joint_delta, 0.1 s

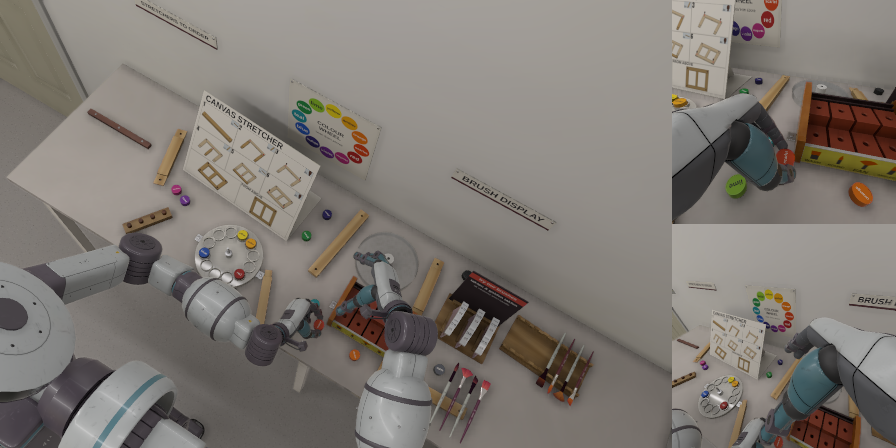R joints 8 81 23 111 112 -66 20, 544 -423 430, -10 57 -82, 98 18 1, 119, tips 21 -14 152, 30 130 154, 6 130 154. L joints 59 -4 -88 97 -1 -93 129, 511 -377 63, 25 -51 -83, -90 -44 0, 14, tips 21 -33 154, 23 -81 155, 9 -54 84. Torso joints 546. Base. Camera 94 -495 1682, 41 13 -90, 50 -86 10

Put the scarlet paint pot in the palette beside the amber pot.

R500500501500500499500500t500500500i500500500m500500500 L527566502559545578444486t501493499i501508499m500500500 B500500500
